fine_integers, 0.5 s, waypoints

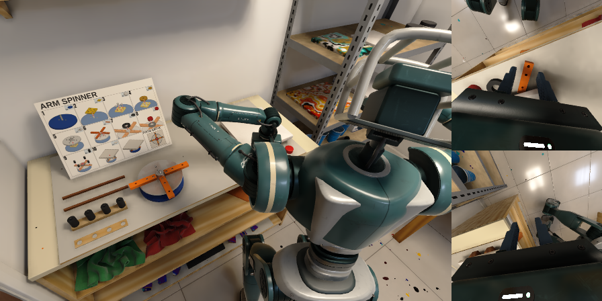R 390 -257 189, -1 0 -100, -92 -38 1, 34. L 334 149 64, 0 -1 -100, 9 100 -1, 42. Base. Camera -327 345 771, 70 -4 -71, -1 -100 5
39034,-25660,18896,26116,-17438,-125,3439,33444,14949,6425,-1480,-31380,122,4245,0,0,0

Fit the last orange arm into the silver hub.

39024,-25662,18895,26116,-17437,-123,3439,33801,15237,2283,-1606,-31354,126,4245,2,14,3
